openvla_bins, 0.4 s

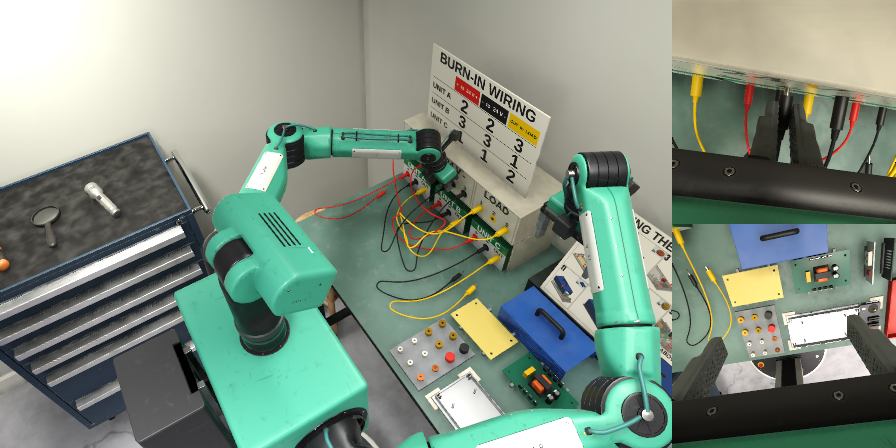R 449 54 965, 7 66 74, 50 62 -60, 110. L 327 -115 1451, 41 44 80, 51 62 -60, 11. Base. Camera 2004, -7 -66 -75

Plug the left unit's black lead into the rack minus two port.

128 128 128 128 128 128 255 135 125 130 128 128 128 16 128 128 128
